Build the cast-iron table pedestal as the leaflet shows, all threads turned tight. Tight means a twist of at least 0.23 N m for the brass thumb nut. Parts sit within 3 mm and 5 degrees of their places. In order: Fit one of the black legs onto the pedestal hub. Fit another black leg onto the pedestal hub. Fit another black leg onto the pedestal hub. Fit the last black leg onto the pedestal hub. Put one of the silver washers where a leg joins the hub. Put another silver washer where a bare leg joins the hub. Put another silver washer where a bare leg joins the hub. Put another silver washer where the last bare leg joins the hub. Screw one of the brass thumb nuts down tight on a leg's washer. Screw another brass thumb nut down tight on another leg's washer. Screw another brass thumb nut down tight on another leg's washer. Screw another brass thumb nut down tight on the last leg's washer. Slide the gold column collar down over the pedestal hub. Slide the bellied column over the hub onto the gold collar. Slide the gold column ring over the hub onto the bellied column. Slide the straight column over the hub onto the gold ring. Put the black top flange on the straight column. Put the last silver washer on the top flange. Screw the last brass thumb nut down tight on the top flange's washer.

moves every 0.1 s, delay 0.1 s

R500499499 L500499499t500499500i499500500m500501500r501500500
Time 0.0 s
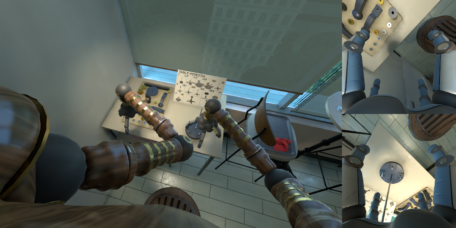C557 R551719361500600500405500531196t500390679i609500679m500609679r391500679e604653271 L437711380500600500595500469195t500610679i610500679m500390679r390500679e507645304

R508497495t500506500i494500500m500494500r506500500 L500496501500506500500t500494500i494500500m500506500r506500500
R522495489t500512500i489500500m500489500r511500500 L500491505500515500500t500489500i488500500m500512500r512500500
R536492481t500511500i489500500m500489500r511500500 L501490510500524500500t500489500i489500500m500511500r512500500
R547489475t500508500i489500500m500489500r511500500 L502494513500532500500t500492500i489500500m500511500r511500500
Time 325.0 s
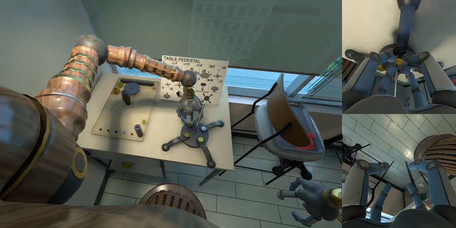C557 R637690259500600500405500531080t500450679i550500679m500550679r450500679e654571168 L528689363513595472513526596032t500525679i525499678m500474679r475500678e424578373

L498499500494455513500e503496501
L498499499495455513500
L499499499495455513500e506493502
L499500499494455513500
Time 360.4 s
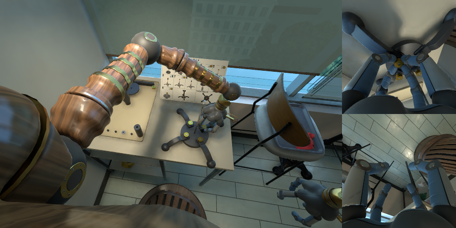C557 R637690259500600500405500531080t500450679i550500679m500550679r450500679e654570168 L547691355473595488529496404023t500522679i523498680m500479679r479501679e474576371

L499499498487544495500t500491495e501503499
L499499498487543495500m502511495
L499499498487543495500e500503499
L498499498486544495500i485503492
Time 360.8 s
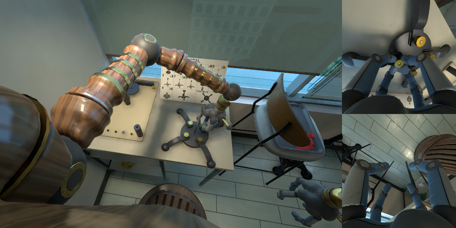C557 R637690259500600500405500531080t500450679i550500679m500550679r450500679e653570168 L548691355472595489463479410022t500522679i522498680m499480678r480501679e473577371

L498500498486544495500e500504499
L498500498487544495500
L498500498487544495500e500503499
L498500498487543495500m503510495r511496494
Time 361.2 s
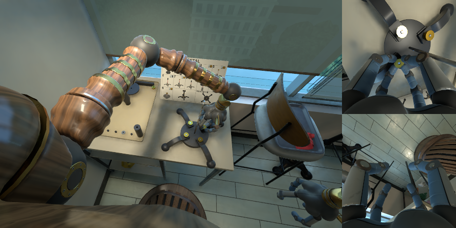C557 R637690259500600500405500531080t500450679i550500679m500550679r450500679e653571168 L548691355473595489414470458022t500522679i522499679m499480678r480501678e473578371

L498501498491530497500
L497501498496512499500
hold
L498501498499500500500i484502491m502512495r510497496
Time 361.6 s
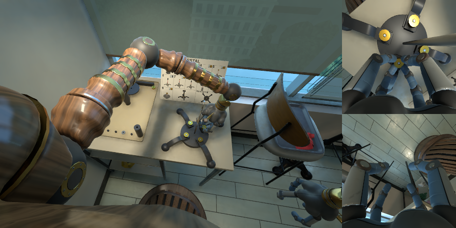C557 R637690259500600500405500531080t500450679i550500679m500550679r450500679e653571169 L548691356473596489404473503022t500521678i522500680m500480678r481500677e472579371

hold
Lt500493496i485502492m502510495r508498496
Lt500497498i493501497m501505498r504499498
Lt500501500i501500500m500500499r500500499
Lm500499500r499500500
Lt500501500i502500500m500498500r499500500
Lt500502500i502500500m500498500r498500500
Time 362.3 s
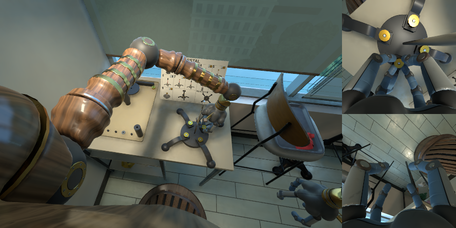C557 R637690259500600500405500531080t500450679i550500679m500550679r450500679e653571169 L548691355473595488404473504025t500522678i523500680m500478678r479501678e472580371

Lt500503500i503500500m500497500r497500500
Lm500497500
Lt500501500
Li502500500
L499499500500499500500t500501500i501500499r499499500
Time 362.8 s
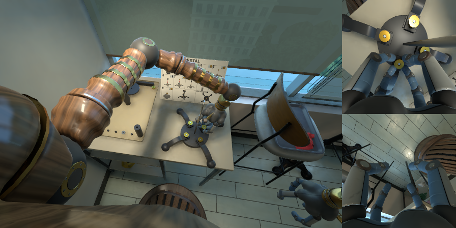C557 R637690259500600500405500531080t500450679i550500679m500550679r450500679e654571169 L548691355472595488404473503031t500525678i526500680m500475678r476501678e472580371

L499495500504487502500r498499501e503495500
L500491500509469504500m500499500e505492500
L501491500512459505500r498500501e503492500
L500495500513456505500e505497499
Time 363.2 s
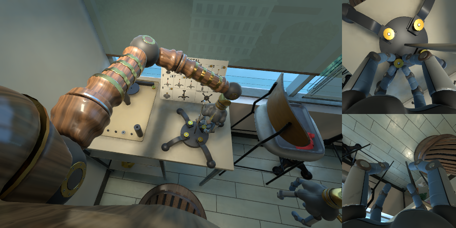C557 R637690259500600500405500531080t500450679i550500679m500550679r450500679e654571168 L548689355472595488407470479033t500526678i527500679m500474678r474500678e473578371

L498499498513456506500t500501501e504499499
L498500499513456505500
L499499499513457505500e504498499
L499499500512457505500
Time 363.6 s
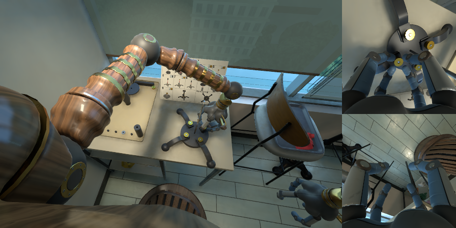C557 R637690259500600500405500531080t500450679i550500679m500550679r450500679e653571169 L548689355472595488444474421034t500527679i527500679m500473678r474500679e473576371

L499500499512456505500e505498499
L498500499513455505500
L499498500514455505500e503495500
L498499500513455506500
